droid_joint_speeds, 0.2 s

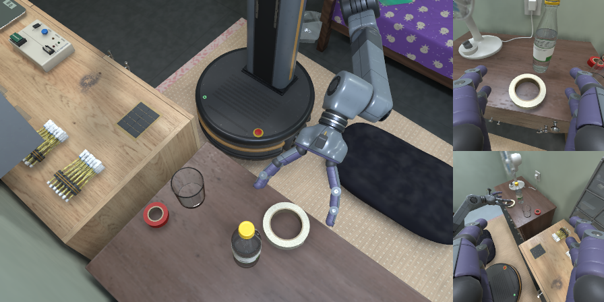R joints 47 35 -15 111 -97 89 -99, 580 -41 450, 35 73 -58, 87 -49 -9, 151, tips 22 -87 176, 22 87 176, -22 87 176, -22 -87 176. L joints -15 21 39 105 -129 47 -118, 622 578 107, 87 15 -48, 16 -99 -1, 151, tips 22 88 176, 22 -88 176, -22 -88 176, -22 88 176. Torso joints 685. Camera 938 684 916, -34 -33 -88, -64 77 -4

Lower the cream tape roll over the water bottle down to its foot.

[-0.02, 0.01, 0.01, 0.01, 0.00, -0.01, 0.00, 0.00, 0.000, 0.000, 0.000, 0.000, 0.000, 0.000, 0.000, 0.000, 0.000, 0.000, 0.000, 0.000, 0.03, -0.11, -0.09, -0.19, -0.03, -0.27, -0.07, 0.00, 0.000, 0.000, 0.000, 0.000, 0.000, 0.000, 0.000, 0.000, 0.000, 0.000, 0.000, 0.000, 0.005]
